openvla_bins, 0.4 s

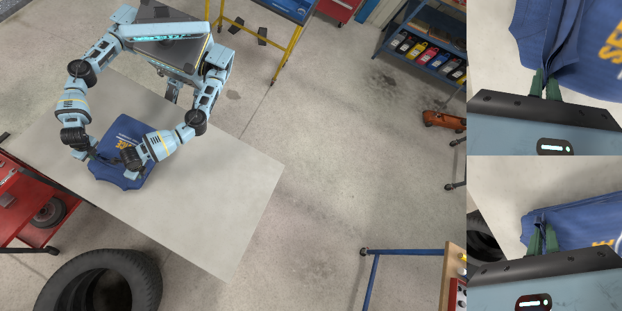R -679 5 1123, -16 41 90, 37 -82 44, 9. L -453 94 1122, -18 41 89, 35 -82 45, 8. Base. Camera 2043, 15 -38 -91

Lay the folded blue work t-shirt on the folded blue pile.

125 135 134 132 129 128 19 126 133 135 130 130 127 19 128 128 128
